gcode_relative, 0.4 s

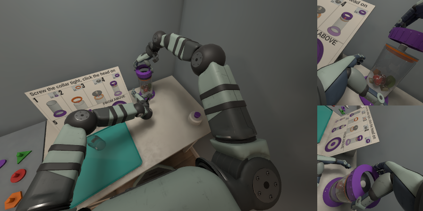R 671 -129 215, 0 0 -100, 54 84 0, 81, tips 13 -15 101, 17 93 102, 4 93 104, -10 91 102. L 625 -104 88, 74 -63 -26, -64 -76 1, 81, tips 13 31 89, 18 -110 90, 3 -111 91, -11 -111 88. Base. Head -20 54. Camera 125 -26 612, 55 -20 -81, -34 -94 0

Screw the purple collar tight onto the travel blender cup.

G4 P0
